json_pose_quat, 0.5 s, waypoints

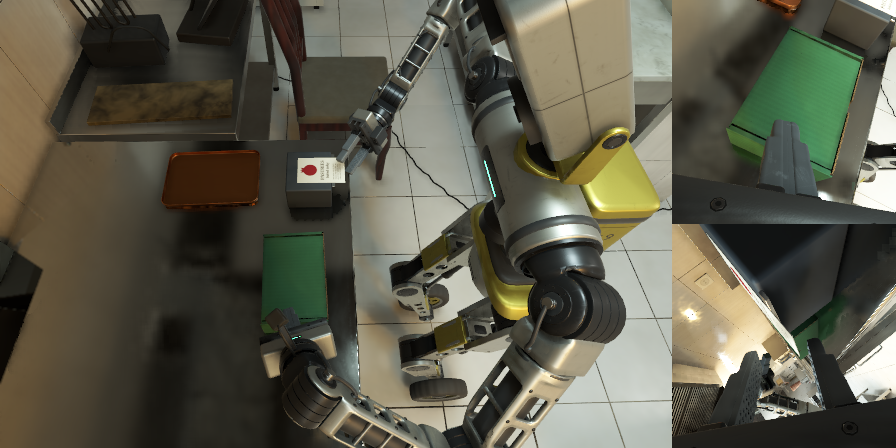R 327 -227 90, 58 76 -29, -45 1 -89, 40. L 453 159 138, 21 -74 -65, -96 -27 0, 0. Base. Camera 390 385 846, -3 -51 -86, -100 4 2
{"right": {"position": [0.327, -0.227, 0.090], "rotation": [0.591, -0.699, 0.395, -0.084], "gripper": 0.040}, "left": {"position": [0.453, 0.159, 0.138], "rotation": [0.254, 0.721, -0.550, 0.336], "gripper": 0.000}, "base": [0.000, 0.000, 0.000]}

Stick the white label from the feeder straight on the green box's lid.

{"right": {"position": [0.333, -0.227, 0.088], "rotation": [0.590, -0.700, 0.393, -0.085], "gripper": 0.000}, "left": {"position": [0.452, 0.159, 0.138]}, "base": [0.000, 0.000, 0.001]}
